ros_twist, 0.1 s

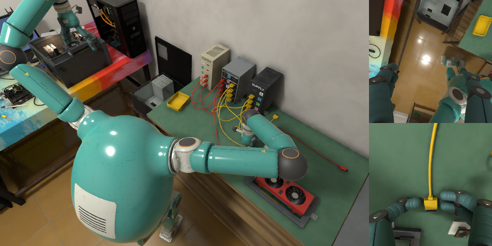R 362 -427 799, 0 -12 -99, 99 -15 2, 34, tips 0 -26 129, 12 25 129, -12 25 131. L 328 390 1221, 0 0 -100, 0 -100 0, 126, tips 0 75 145, 12 -74 147, -12 -74 147. Base. Camera -250 -402 1722, 55 28 -79, 41 -91 -4

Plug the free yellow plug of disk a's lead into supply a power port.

right_twist: {linear: {x: 0.000, y: 0.000, z: 0.000}, angular: {x: 0.00, y: 0.00, z: 0.00}}
right_gripper: {position: 0.014}
right_thumb: {thumb_x: 0.000, thumb_y: 0.040, thumb_z: -0.001}
right_index: {index_x: 0.000, index_y: -0.040, index_z: 0.000}
right_middle: {middle_x: 0.000, middle_y: -0.040, middle_z: 0.000}
left_twist: {linear: {x: 0.000, y: 0.000, z: 0.000}, angular: {x: 0.00, y: 0.00, z: 0.00}}
left_gripper: {position: 0.126}
left_thumb: {thumb_x: 0.000, thumb_y: 0.000, thumb_z: 0.000}
left_index: {index_x: 0.000, index_y: 0.000, index_z: 0.000}
left_middle: {middle_x: 0.000, middle_y: 0.000, middle_z: 0.000}
cmd_vel: {linear: {x: 0.000, y: 0.000}, angular: {z: 0.00}}
